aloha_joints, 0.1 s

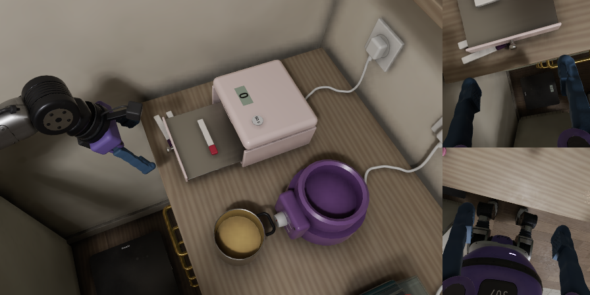R joints 96 9 -83 89 96 -98 81, 444 19 203, 0 0 -100, 0 -100 0, 100. L joints 116 110 -117 97 87 -60 -13, 376 659 83, 48 0 -88, 0 -100 0, 100. Torso joints 171. Camera 393 274 698, 19 45 -87, 93 -38 1
[2.021, 1.925, -2.041, 1.685, 1.526, -1.053, -0.233, 1.00, 1.679, 0.154, -1.451, 1.559, 1.677, -1.707, 1.419, 1.00, 0.171]

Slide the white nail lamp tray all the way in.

[2.019, 1.918, -2.052, 1.682, 1.526, -1.040, -0.230, 0.60, 1.679, 0.153, -1.451, 1.558, 1.677, -1.707, 1.419, 1.00, 0.171]
